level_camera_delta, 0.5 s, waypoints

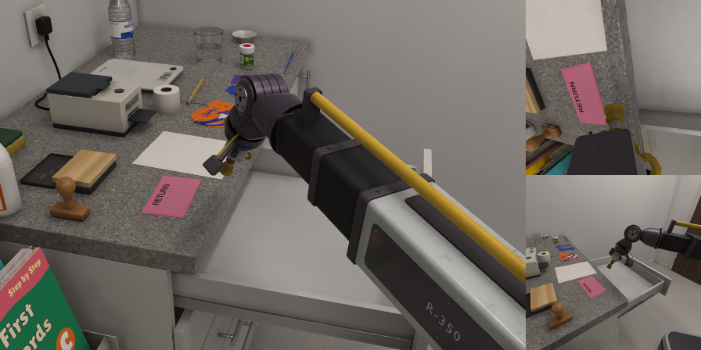R -54 524 874, -31 88 36, 91 38 -16, 40. Camera 1459, 1 52 85, 100 -2 0

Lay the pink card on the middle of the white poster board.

R421504498501501494500
